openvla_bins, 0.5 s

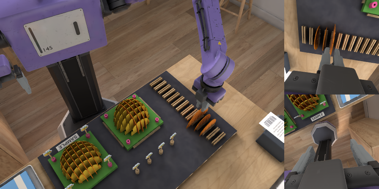R -377 1 666, 1 57 82, -90 37 -24, 94. L 216 40 842, 1 57 82, -64 -63 44, 12. Base. Camera 847, -1 -57 -82

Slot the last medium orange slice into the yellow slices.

128 128 128 128 128 128 255 127 132 135 128 128 128 32 128 128 128
